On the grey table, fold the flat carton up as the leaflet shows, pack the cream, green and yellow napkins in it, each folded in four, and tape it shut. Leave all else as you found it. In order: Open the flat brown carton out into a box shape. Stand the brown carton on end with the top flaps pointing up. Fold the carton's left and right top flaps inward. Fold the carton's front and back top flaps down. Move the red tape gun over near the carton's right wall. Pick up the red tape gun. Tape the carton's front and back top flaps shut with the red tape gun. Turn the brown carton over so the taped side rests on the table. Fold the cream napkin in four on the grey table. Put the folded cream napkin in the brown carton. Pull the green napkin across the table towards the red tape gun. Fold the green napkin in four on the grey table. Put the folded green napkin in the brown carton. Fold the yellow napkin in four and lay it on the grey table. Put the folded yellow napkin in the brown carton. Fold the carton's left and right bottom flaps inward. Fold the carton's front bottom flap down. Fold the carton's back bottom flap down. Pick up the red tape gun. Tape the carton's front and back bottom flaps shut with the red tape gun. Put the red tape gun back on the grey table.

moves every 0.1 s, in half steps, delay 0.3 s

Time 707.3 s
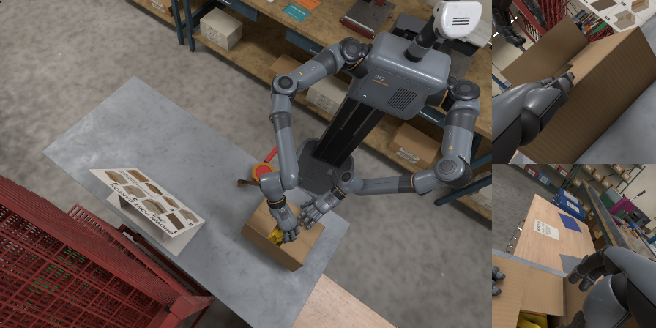C565 R549763313505599489545488411060t517509623i527585625m506585625r484585621e544706426 L590807339474594477571534561028t558397574i533357596m506348602r478356597e685711350

R467484485491532496500e490480518 L498516499
R473490483491532496500e493480510 L498516499i500499499r500500499
R480496484492530497500 Li500501500
R484508481491530499500 Li500501500r500501501
R485520480491530499500 Li500500499
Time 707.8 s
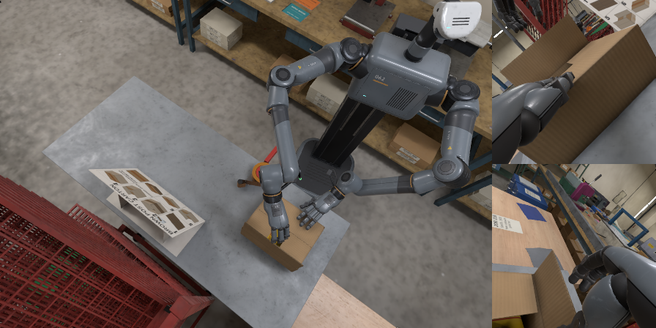C565 R542757310503598479520479404060t517509623i527585625m506585625r484585621e541703430 L590808339474594477571535561029t558397574i534356595m506346600r478355596e685712350

R486530478493530500500 Li500502502m500508509
R486536478493532500500
R488540479492532502500 Li500501501r500501502
R490540483492532502500 Li500500501m500509510
R492540490493526500500
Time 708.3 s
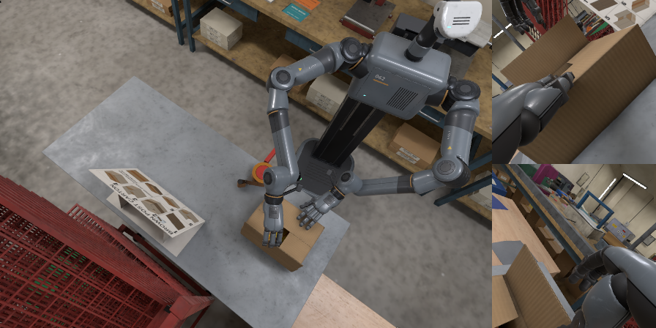C565 R538761305496596471489471405060t517509623i527585625m506585625r484585621e542707430 L590808339474594477571535561029t558397574i533357595m506346600r478355596e685713350

R496542495494516501500 Li500501502
R497542498 Lm500509509
R497538498500502500500 Li500502502m500510510
R497528498 Lm500509509
R498520496 Lm500510510
